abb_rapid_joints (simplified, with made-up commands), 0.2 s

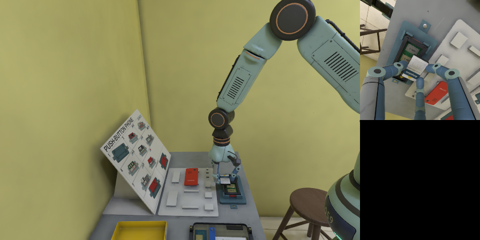R joints 22 30 116 5 27 -27, 385 -169 64, 0 -1 -100, 100 0 0, 38, tips 0 -38 147, 18 12 147, -19 11 147. Torso joints 268. Base. Camera 449 570 573, 11 -93 -34, -99 -9 -6
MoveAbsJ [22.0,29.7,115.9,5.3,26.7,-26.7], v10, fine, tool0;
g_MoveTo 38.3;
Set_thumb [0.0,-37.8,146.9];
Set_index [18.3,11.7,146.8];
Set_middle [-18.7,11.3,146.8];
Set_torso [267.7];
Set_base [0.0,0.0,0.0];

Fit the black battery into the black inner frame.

MoveAbsJ [21.8,28.8,120.0,5.4,24.0,-26.7], v150, fine, tool0;
g_MoveTo 23.5;
Set_thumb [0.0,-32.2,145.8];
Set_index [18.2,8.8,146.4];
Set_middle [-18.8,8.3,146.4];
Set_base [0.1,0.0,0.0];
